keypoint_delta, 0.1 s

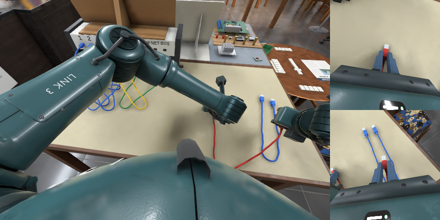R 381 387 243, 33 81 49, 83 0 -55, 13. L 200 446 376, 13 72 69, 98 0 -18, 13. Base. Head 8 52. Camera 461, 0 79 62, 100 0 0

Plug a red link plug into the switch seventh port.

R498500502511500493489500507 L498474501488500502512500498 B500500500
